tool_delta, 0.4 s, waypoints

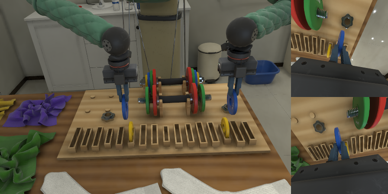R -110 474 748, 0 100 -1, 100 0 -2, 10. L 270 468 737, 0 100 0, 100 0 -2, 10. Camera 613, -4 54 84, 100 7 0

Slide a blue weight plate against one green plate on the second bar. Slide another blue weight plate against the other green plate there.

R564517518500500500490 L566468520500501500490
